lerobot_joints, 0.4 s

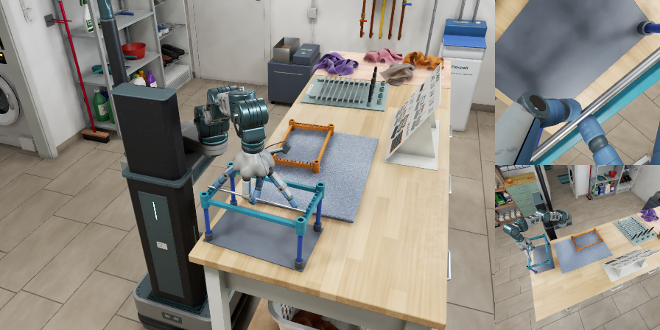R joints 109 31 45 34 1 101 42, -371 -465 1070, 0 0 -100, -100 7 0, 2, tips 0 -8 156, 117 0 144, 0 13 156, -117 0 144. Torso joints 572. Base. Camera -1277 -822 1812, 77 32 -55, 36 -93 -4
{"j1.pos": 109.2, "j2.pos": 31.4, "j3.pos": 45.4, "j4.pos": 33.8, "j5.pos": 1.0, "j6.pos": 100.9, "j7.pos": 42.4, "grip.pos": 1, "thumb_x.pos": 0.0, "thumb_y.pos": -7.9, "thumb_z.pos": 156.3, "index_x.pos": 117.0, "index_y.pos": 0.0, "index_z.pos": 144.1, "middle_x.pos": 0.0, "middle_y.pos": 13.1, "middle_z.pos": 156.0, "ring_x.pos": -117.2, "ring_y.pos": 0.0, "ring_z.pos": 143.5, "t1.pos": 571.8, "forward.pos": 0.0, "left.pos": 0.0, "turn_left.pos": 0.0}

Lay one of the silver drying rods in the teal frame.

{"j1.pos": 108.7, "j2.pos": 32.3, "j3.pos": 46.0, "j4.pos": 34.6, "j5.pos": 1.5, "j6.pos": 99.4, "j7.pos": 41.5, "grip.pos": 0, "thumb_x.pos": 0.0, "thumb_y.pos": 1.6, "thumb_z.pos": 150.9, "index_x.pos": 110.1, "index_y.pos": 0.0, "index_z.pos": 149.1, "middle_x.pos": 0.0, "middle_y.pos": -11.9, "middle_z.pos": 139.1, "ring_x.pos": -110.7, "ring_y.pos": 0.0, "ring_z.pos": 148.1, "t1.pos": 571.9, "forward.pos": 0.0, "left.pos": 0.0, "turn_left.pos": 0.0}
